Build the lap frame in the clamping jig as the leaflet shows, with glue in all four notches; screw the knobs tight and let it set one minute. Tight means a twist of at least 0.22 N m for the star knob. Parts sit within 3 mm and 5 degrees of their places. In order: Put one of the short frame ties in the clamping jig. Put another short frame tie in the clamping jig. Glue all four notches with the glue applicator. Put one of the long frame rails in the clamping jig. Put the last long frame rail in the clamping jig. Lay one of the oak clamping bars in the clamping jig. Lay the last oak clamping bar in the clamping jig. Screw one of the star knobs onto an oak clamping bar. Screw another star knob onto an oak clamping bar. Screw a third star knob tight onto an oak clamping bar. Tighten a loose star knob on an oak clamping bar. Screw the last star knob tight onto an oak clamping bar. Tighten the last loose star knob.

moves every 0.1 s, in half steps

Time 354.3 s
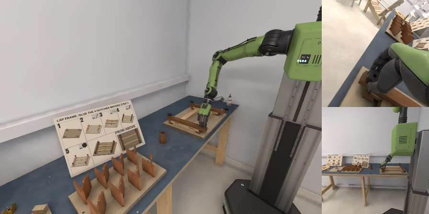C522 R570619468498600498439497421031t515523624i524569626m506570625r490541566e608517533

Rt503532490i498487496m499484495r500500497
Rr500500497
Ri499486496m499484494r500500497
R499500498502506499500t503532488i498485495m500483493r500500497
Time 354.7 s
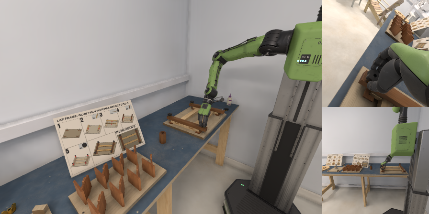C522 R570619469498600498438497421028t515525625i524568625m505569625r490541562e608517533

R499500498502514499500t503534487i498484495m500482493r500500497
R499500498502524499500r500501497
R497500499501530497500t504536486i498484495r500501497
R497500499501530497500t506540482i497483494m499480491r500501497
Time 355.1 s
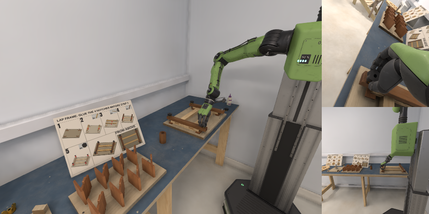C522 R570619468500600499425499433027t511525624i525566625m506569625r490542558e611520533

R498500501502528499500t508541481i497482494m499478491
R498500501502528499500r500501498
R496500502502526499500t512541482
R496500502500524500500
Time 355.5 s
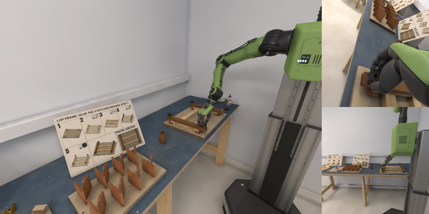C522 R570619468500600500415500448026t507526624i525565625m505569625r490543556e615524534

R496500502502522499500t515541482
R497500503502514499500t517541481
hold
Rt519541481m500478490
hold
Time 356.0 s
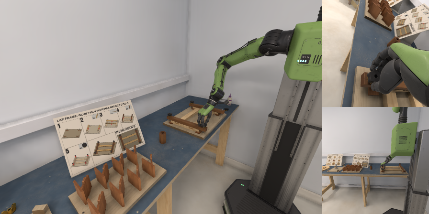C522 R570619468500600500411500454025t506526624i526565625m506569625r490543555e617527534

R497500503500500500500t520541481i495483494m499477490
R497500503500490500500
R497500503500478500500t521542480
R497500503500472500500
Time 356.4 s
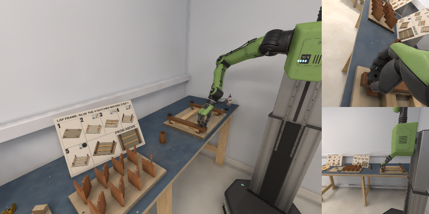C522 R570619468500600499416500446026t509526624i525566625m506569625r490543555e615524534

R496500502501476502500
R498500501500486500500t518542480i496481493m499479491
hold
hold
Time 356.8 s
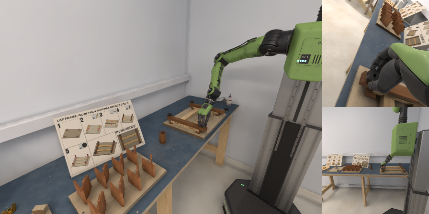C522 R570619469500600499423499436027t514525625i525566625m506568625r490543555e612521534

hold
R500500500500500500500
hold
Ri495479492
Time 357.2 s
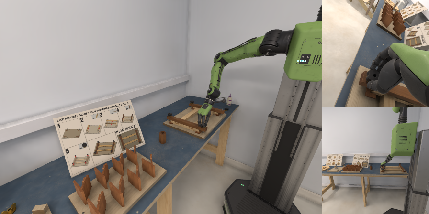C522 R570619469500600499424499435027t516525625i525567625m506568625r490543555e611520533

hold
R500500500500500500500
hold
hold
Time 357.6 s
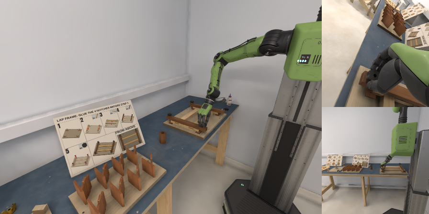C522 R570619469500600499425499434027t516525625i524567625m505568625r490543555e611520533

hold
R499500498500506500500t512539483i497481493m500482492
R499500498501508502500t506519495i498491498m500492497
Rt500499500i500501500m500501500
Rt501498500i499502500m500502500
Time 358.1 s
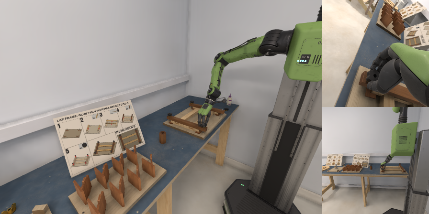C522 R570619468499600500424499435029t515524625i525567625m505569625r490543555e612521534

Rt501498500i499503500m500502500
Rt501497500i500504500m500503500
R500500500500502500500t501491499i500510500m500509500r500499503
Rt500492499i500508500m501507500r500498506
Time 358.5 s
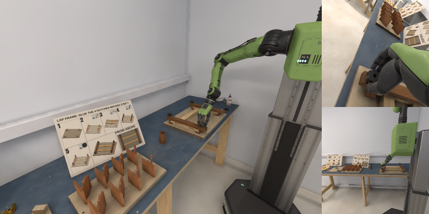C522 R570619468499600500423499436036t515520625i524572625m505572625r490543556e612521534

Rt500496500i499504500m501504500r500498508
Rt499501500
R502490499i500499500r500500504e500490500
R502478499e500478500
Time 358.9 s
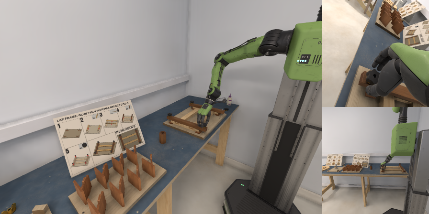C522 R570618468499600500423499437047t515515624i524578625m506578625r490540564e612521534

R500472500r500500502e500470500
R500478500e500478500
Re500490500
R500498500
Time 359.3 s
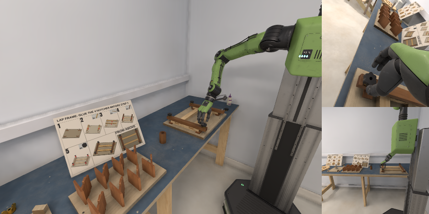C522 R570614468499600500423499437047t515516624i524577625m506578625r490540566e612516534

R500500500
hold
hold
R496482486503496501500t500499500i500501500m500501500
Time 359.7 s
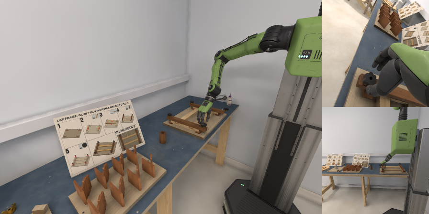C522 R570614468499600500423499437047t515516624i524577625m506578625r490540566e612516534

R492464473505492502500
R491458471508498503500
R496464476507504501500i500501500
R498476486504506500500
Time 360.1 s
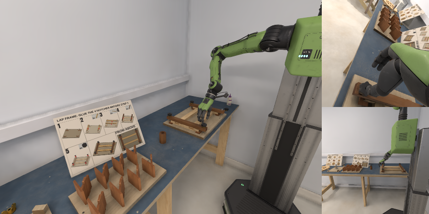C522 R568606463498600504424501436048t515515624i524578625m506579625r490540566e603509531

hold
hold
hold
B500500499
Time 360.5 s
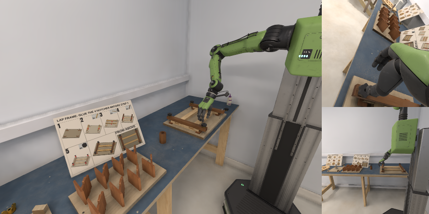C522 R568605463498600505423502437048t515515624i524579625m506579625r490540566e602508530

B500500493
B500500481
B500500466
B500500452
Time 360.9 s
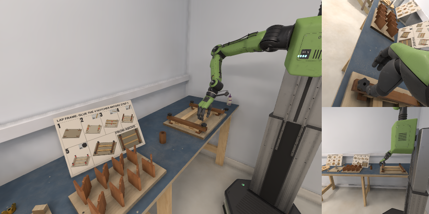C522 R569605467498600505420502439048t515515624i524579625m506579625r490540566e607508535

B500500441
R501502502 B500500433
B500500428
R502500499 B500500424
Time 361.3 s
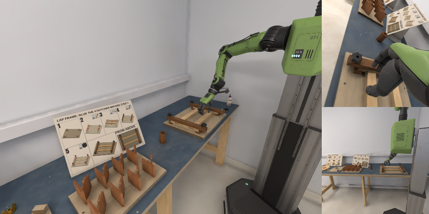C522 R576605487499600505411502454048t515515624i524579625m506579625r490540566e627508548

B500500424
B500500426
B500500432
B500500441
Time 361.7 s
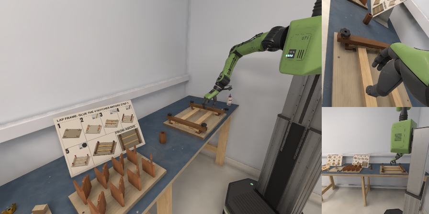C522 R592605513501600505403502477048t515515624i524579625m506579625r490540566e652508558

B500500450
B500500462
B500500476
B501500490
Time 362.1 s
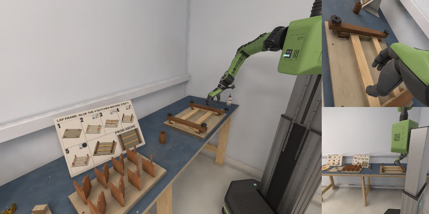C522 R601605523501600505401502489048t515515624i524579625m506579625r490540566e666508561

R497498498 B507500499
B519500501
B533500501
B545500501
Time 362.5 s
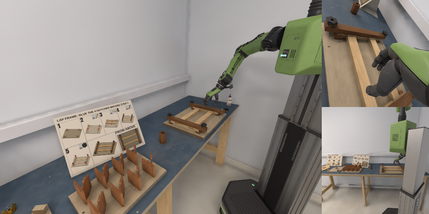C522 R595605523501600505401501489048t515515624i524579625m506579625r490540566e659508560

B554500501
B561500500
B563500500
B562500500
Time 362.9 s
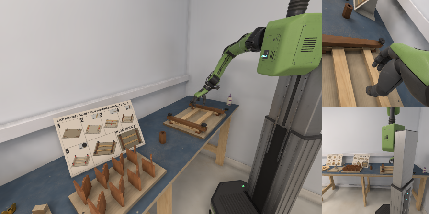C522 R569605520501600505401502489048t515515624i524579625m506579625r490540566e634508558

B557500500
B549500500
R503500499 B538500500
B525500500
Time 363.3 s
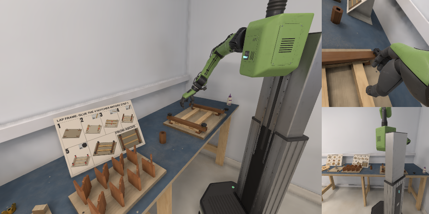C522 R549605518502600505401502489048t515515624i524579625m506579625r490540566e613508556

B511500499
B502500495
B499500485
B500500473
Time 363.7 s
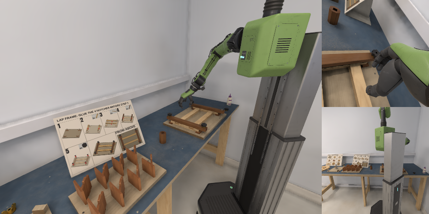C522 R547605519501600505400502491048t515515624i524579625m506579625r490540566e613508556

B500500461
R497502501 B500500451
B500500442
R504500500 B500500434
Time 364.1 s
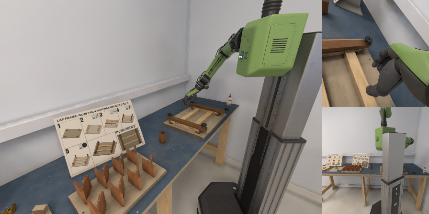C522 R559605530502600505400502505048t515515624i524579625m506579625r490540566e630508557

B500500428
B500500423
B500500420
B500500419
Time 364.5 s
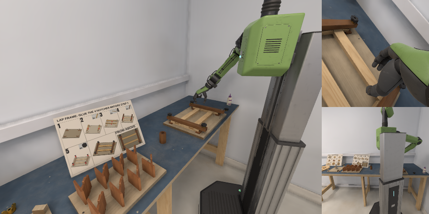C522 R583605543503600504404502527048t515515624i524579625m506579625r490540566e658508554

B500500421
B500500424
B500500428
B500500433
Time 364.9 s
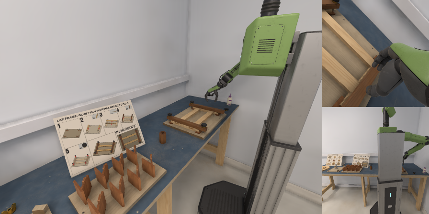C522 R609605551504600503412502548048t515515624i524579625m506579625r490540566e685508545

B500500442
B500500451
B500500461
B500500472
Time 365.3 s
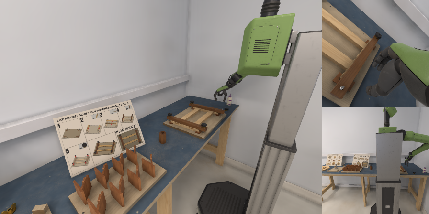C522 R627605552504600503420502560048t515515624i524579625m506579625r490540566e701508535

B500500484
R496500499
hold
R498500500
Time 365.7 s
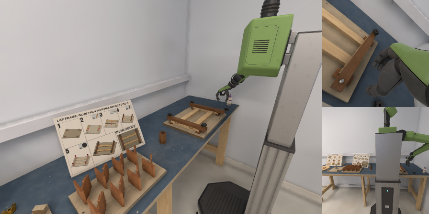C522 R630605552505600503422502563048t515515624i524579625m506579625r490540566e704508533

hold
hold
R516512515500508500500
R532526534498516502500
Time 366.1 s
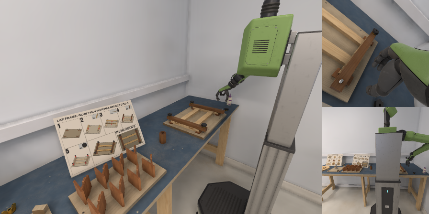C522 R632606553505600503423502564048t515515624i524579625m506579625r490540566e704509533

R552540552498524502500
R565546562499528504500
R568544559499528504500
R562538550499526504500
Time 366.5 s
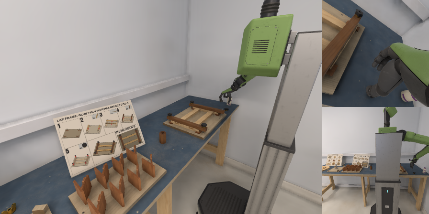C522 R642614564503600500435501576048t515515624i524579625m506579625r490540566e707514528

R547528537501520504500
R535520527501514504500
R519512514500508502500
hold
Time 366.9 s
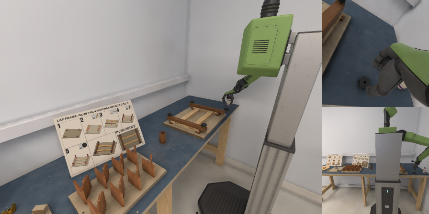C522 R652620571500600500446500584048t515515624i524579625m506579625r490540566e708517524

hold
R498498500
R498500500
R500510500e500510500
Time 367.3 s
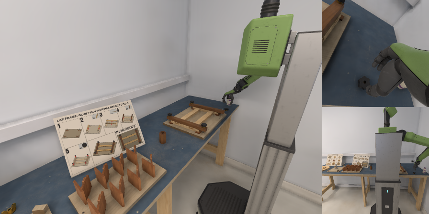C522 R652620571500600500446500584048t515515624i524579625m506579625r490540566e708518524

R500526500e500526500
R500542500e502544498
R498550500e502554491
R498552500e502556491
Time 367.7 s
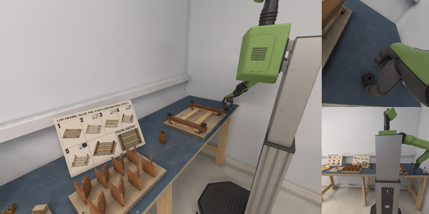C522 R652628571500600500446500584048t515515624i524579625m506579625r490540566e708526523

R498544500e500544502
R498530500e498526509
hold
hold
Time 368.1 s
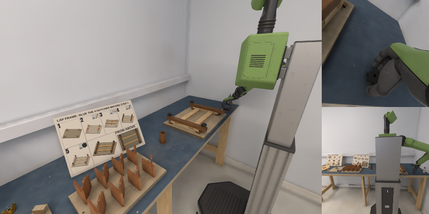C522 R652635571500600500446500584048t515515624i524579625m506579625r490540566e708533524

hold
hold
hold
Rt500505500i500495500m500495500
hold
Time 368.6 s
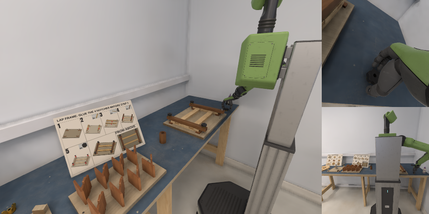C522 R652634571500600500446500584046t515516624i524578625m506577625r490540566e708532524

R500500500t500505500i500495500m500495500
Rt500504500i500495500m500495500
Rt500504500i500495500m500495500
Rt500504500i500495500m500495500
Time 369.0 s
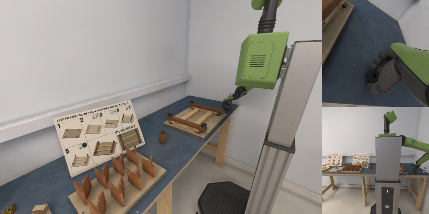C522 R652634571500600500446500584034t515522624i524571625m506571625r490540566e708532524

Rt500501500i500495500m500495500
Rt500503499i499499499m500498499
Rt501510498i499497499m500496498r500500498
Rt502517496i499494498m500494497r500500497
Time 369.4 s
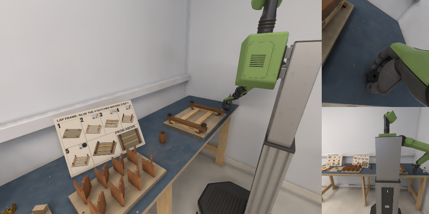C522 R652635571500600500446500584031t515523624i524569625m506569625r490541565e708532524

Rt501518496i499492498m500493497r500500497
Rm500492497r500500497
Rr500500497
Rr500500497
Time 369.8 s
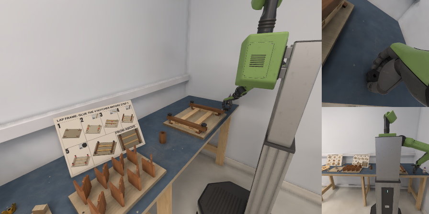C522 R652635571500600500446500584030t515524624i524569625m506569625r490541561e708532524

Rr500500497
R500498500
R500490500r500501497e500490500
R500478500e500478500
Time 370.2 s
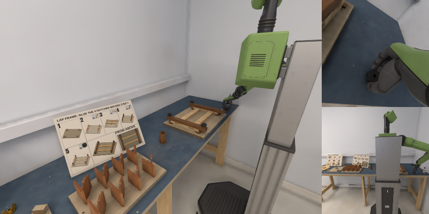C522 R652633571500600500446500584030t515524624i524569625m506569625r490541557e708532524

R500470498e500472498
R500478498r500501499e500478498
Re500492498
hold
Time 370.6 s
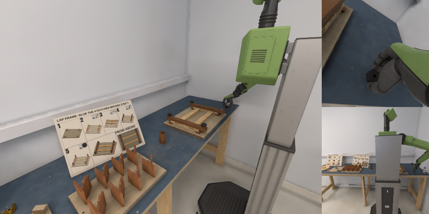C522 R652630571500600500446500584030t515524624i524569625m506569625r490542556e708527524

hold
hold
hold
R482478502503494495500
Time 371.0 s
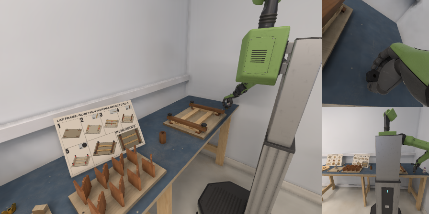C522 R652629571500600500446500584030t515524624i524569625m506569625r490542556e708527524

R460458505505488493500
R432442496509484492500
R415434484509484494500
R406430461510486500500
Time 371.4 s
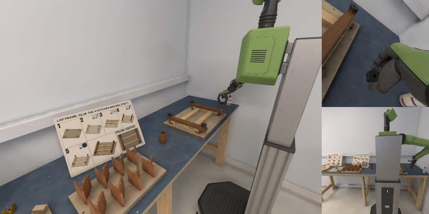C522 R639619571505600505438499578030t515524624i524569625m506569625r490542556e703519534

R408430442509488504500
R416430426508490507500
R431432417506490507500
R460456410499492504500
